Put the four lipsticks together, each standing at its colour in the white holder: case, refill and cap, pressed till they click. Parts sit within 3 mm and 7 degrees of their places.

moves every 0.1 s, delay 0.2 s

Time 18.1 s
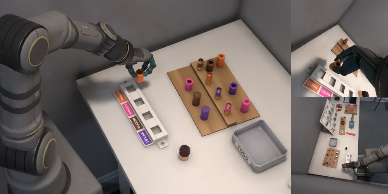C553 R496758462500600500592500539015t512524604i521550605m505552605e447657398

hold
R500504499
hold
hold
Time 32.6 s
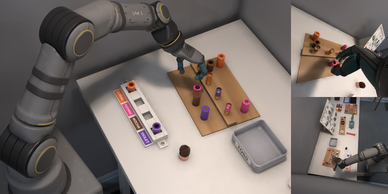C553 R536756464500600500595500468031t513518605i520561606m506561606e466671417

hold
hold
R506500494500506500500
R512500488500511500500
R516500484500515500500
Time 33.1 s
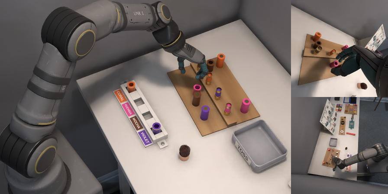C553 R536757465500600500594500467031t513518605i520561606m506561606e466672418

R516500484500515500500
R512500488
hold
hold
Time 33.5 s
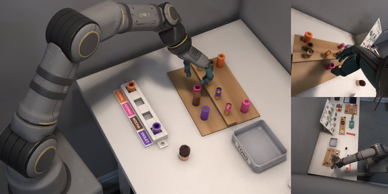C553 R540757460500600500589500454031t513518605i520561606m506561606e469674419

R501500498500501500500
hold
hold
R500506500
R500513500
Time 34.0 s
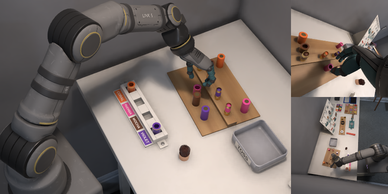C553 R541757459500600500588500452031t513518605i520561606m506561606e469674419

R500521500
R500524500
R500523499
R501519499t500504500i500495500m500497500
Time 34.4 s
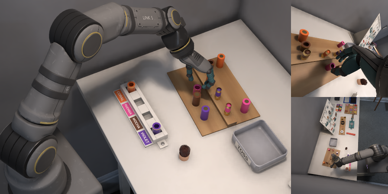C553 R541762459500600500588500452031t513518605i520561606m506561606e470676420

R501514499t500506500i500493500m500494500
R501509500i500493500
R500505500t500505500i500493500m500494500
Rt500505500i500493500m500494500
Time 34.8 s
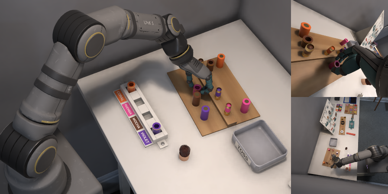C553 R541767459500600500588500452021t513523605i520555606m506556606e471678422

Rt499500500i500493500m500494500
Rt500505499i499497499m499498499
Rt500510497i499497498m499498498
R501499500t501515496i499497498m499497498
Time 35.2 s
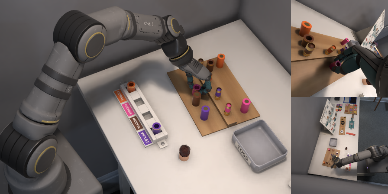C553 R541767459500600500588500452016t513523605i520550606m506552606e471678422

R501491499t501513496i499496498m500496498
R499481499t501512497i499494498m500494498
R492467497m500493497
R482457495
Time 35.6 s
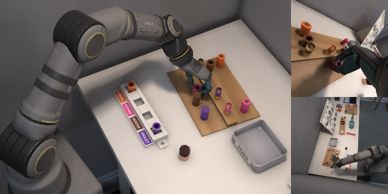C553 R541765459500600500588500452015t513526604i520551605m505554606e470677422

R466457491
R451465488
R438479485
R431492483
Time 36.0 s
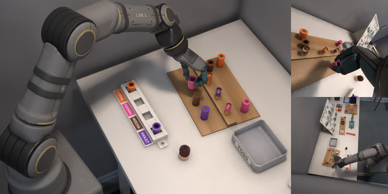C553 R533754458500600500588500452014t513525605i520551605m505553605e464669416

R429503482
R432511483
R441519485
R453525488
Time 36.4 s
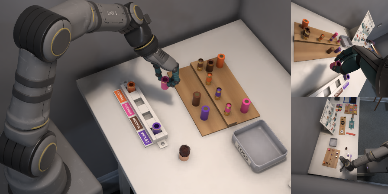C553 R513753453500600500588500452014t513525605i520551605m505553605e454662408

R469526492
R483523495
R493516497
hold
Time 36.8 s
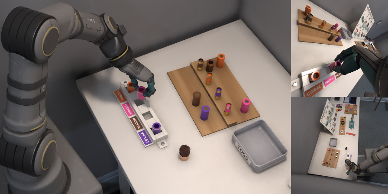C553 R501760450500600500588500452014t513525605i520551605m505553605e451661407

hold
R500501500
hold
hold
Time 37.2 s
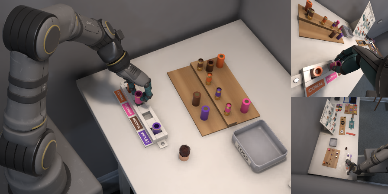C553 R500762450500600500588500452014t513525605i520551605m505553605e451661408

hold
hold
R502500500
hold
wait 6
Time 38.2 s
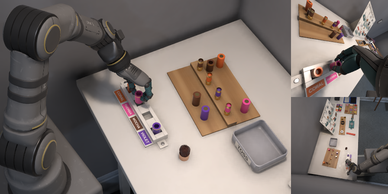C553 R500762450500600500588500452014t513525605i520551605m505553605e451662409

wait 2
R501501500
R501502500
R501503500
R501504500
R501505500
R501506500
R501506500
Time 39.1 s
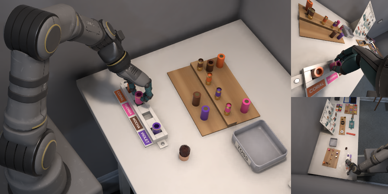C553 R500763450500600500588500452014t513525605i520551605m505553605e452662409

R501506500
hold
hold
hold
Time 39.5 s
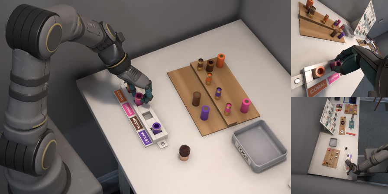C553 R500765450500600500588500452014t513525605i520551605m505553605e452663411

hold
R500502499
R500504499
R501505500
R501505500t501509498i499496499m500495499
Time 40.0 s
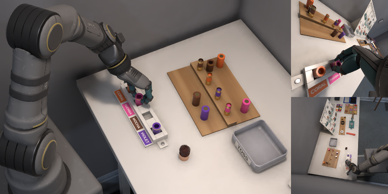C553 R500766450500600500588500452014t513525605i520551605m505553605e452663411

Rt500503499i500498499m500498499
R501501500t500499500i500501500m500501500
Rt500499500i500501500m500501500
R501498500t500499500i500502500m500502500
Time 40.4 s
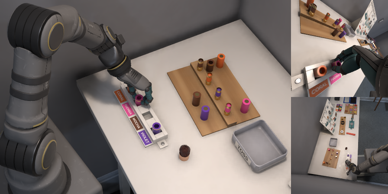C553 R500767450500600500588500452016t513524605i521551605m505554605e452663412

R501490499t500498500i500503500m500503500
R504481500t500494500i500507500m500506500
R518474504i500508500m500506500
R535472509m500504500
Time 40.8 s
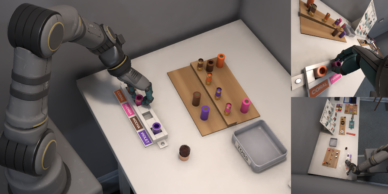C553 R500766450500600500588500452020t513522605i521554605m505556605e452663411

R553475514m500501500
R564479518i499501500
R570483522
R571486527
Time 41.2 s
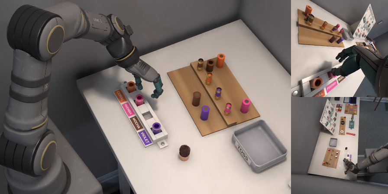C553 R510758453500600500587500452031t513518605i521561605m505561605e455663411

R569489533500499499500
R566491539501498499500
R560494546
R554497551501497499500
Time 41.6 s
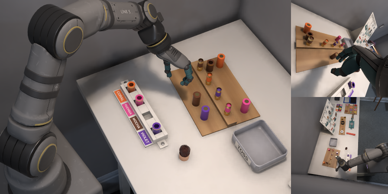C553 R531754461499600499588500452031t513517605i520561605m505561605e465672419

R545501549
R537505544
R526510532
R516513520
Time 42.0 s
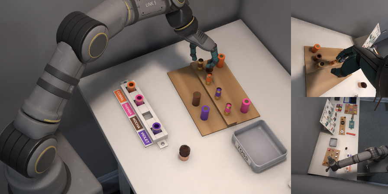C553 R548753477500600500589500454031t513517605i520561605m505561605e475688428

R508511510
hold
hold
hold
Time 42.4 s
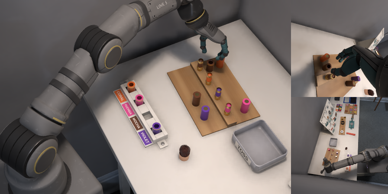C553 R552756482500600500589500454031t513517605i520561605m505561605e478699432

hold
hold
R500506500
R500513500
R500521500
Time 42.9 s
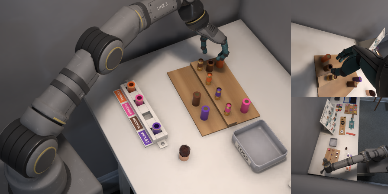C553 R552757483500600500589500454031t513517605i520561605m505561605e478699432

R500525500
R500524500
R500520500t500504500i500497500m500497500
R501514500t500506500i500495500m500495500
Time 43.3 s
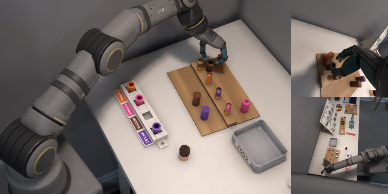C553 R552764483500600500589500454031t513517605i520561605m505561605e479701432

R501509499t500506500i500495500m500495500
Rt500506500i500495500m500494500
R500502499t500505500i500495500m500494500
Rt500505500i500495500m500494500
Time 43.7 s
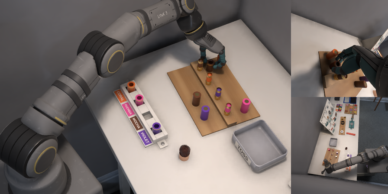C553 R552767483500600500589500454020t513523605i520556605m505556606e479703433

Rt500500499i500494500m500500499
Rt500505499i500499500m500498499
R500499500t501509497i500498499m500496498
R500491500t501513496i499497498m500494498
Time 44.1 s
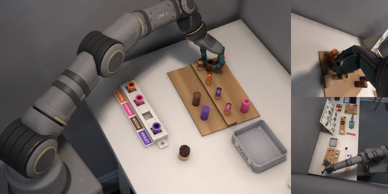C553 R552767483500600500589500454017t513523605i520552606m505554605e479703433

R500481499500499500500t501510497m500495498
R497465496
R492453491500498500500t500508498e493461487
R480453480500497500500
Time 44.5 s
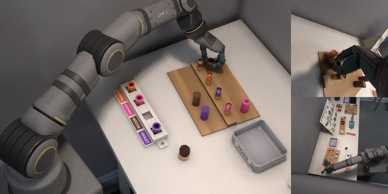C553 R552762483500600500589500455015t513525604i520553605m506554605e479701432

R468462467500496500500
R456477456500495500500
R448490448500495501500t500510498i500495499m500494498
R443500444t500511497
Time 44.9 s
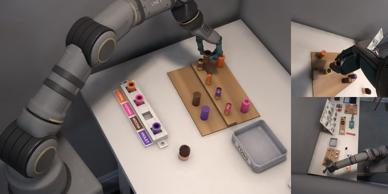C553 R545751476501600501591499458016t513525604i520553605m506553605e472682425

R442504442499498501500t500512497
R441506443
R442506443
R443507444i498495498m499493497
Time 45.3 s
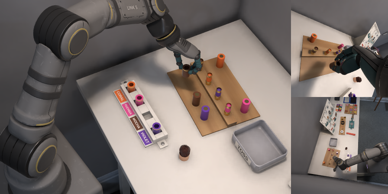C553 R528751460501600501592499461015t513525605i521552605m506554606e460666413

R446510446
R455517455
R466525465
R479528478
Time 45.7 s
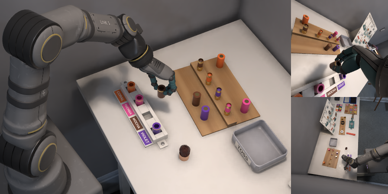C553 R510755442501600501592499461015t513525605i520552605m505553605e451658400

R489525488
R495517495t501508498i500497499m500495499
hold
hold
